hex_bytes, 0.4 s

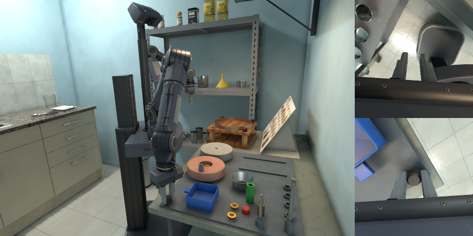R -57 475 664, 0 100 0, -79 0 -61, 25. L 93 292 1576, 0 100 0, 6 0 -100, 22. Base. Camera 503, -1 25 97, 100 5 0

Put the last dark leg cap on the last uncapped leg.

7236665EB7FF7FB744FFF8018047FF800800800CDD800800800
